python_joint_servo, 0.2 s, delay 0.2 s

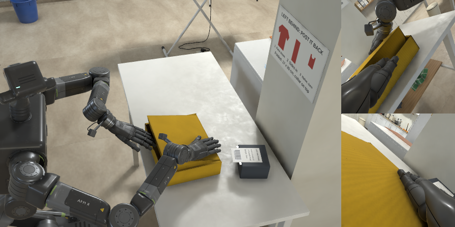R joints 79 31 -65 82 57 -50 25, 675 -82 31, 16 22 -96, 88 41 24, 30, tips 56 104 74, 26 144 96, 4 153 102, -17 144 98, -40 123 85. L joints 85 30 -77 134 40 -90 71, 415 6 57, 13 -6 -99, -89 43 -14, 29, tips 56 -104 75, 27 -143 97, 4 -154 102, -18 -145 97, -40 -123 86. Torso joints 173. Base. Camera 311 -1066 1187, 19 73 -66, 97 -25 0
right.servo_j([1.376, 0.548, -1.137, 1.431, 1.003, -0.869, 0.442])
right.gripper.move(0.030)
right.move_thumb(0.056, 0.104, 0.074)
right.move_index(0.026, 0.144, 0.096)
right.move_middle(0.004, 0.153, 0.102)
right.move_ring(-0.017, 0.144, 0.098)
right.move_little(-0.040, 0.123, 0.085)
left.servo_j([1.479, 0.518, -1.339, 2.341, 0.706, -1.572, 1.241])
left.gripper.move(0.029)
left.move_thumb(0.056, -0.104, 0.075)
left.move_index(0.027, -0.143, 0.097)
left.move_middle(0.004, -0.154, 0.102)
left.move_ring(-0.018, -0.145, 0.097)
left.move_little(-0.040, -0.123, 0.086)
torso.move(0.173)
base.move(0.000, 0.000, 0.000)

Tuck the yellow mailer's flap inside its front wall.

right.servo_j([1.345, 0.554, -1.144, 1.447, 0.938, -0.829, 0.462])
right.move_thumb(0.050, 0.105, 0.076)
right.move_index(0.028, 0.146, 0.091)
right.move_ring(-0.017, 0.145, 0.098)
left.servo_j([1.474, 0.520, -1.339, 2.336, 0.703, -1.570, 1.242])
left.move_ring(-0.020, -0.145, 0.095)
left.move_little(-0.040, -0.122, 0.086)
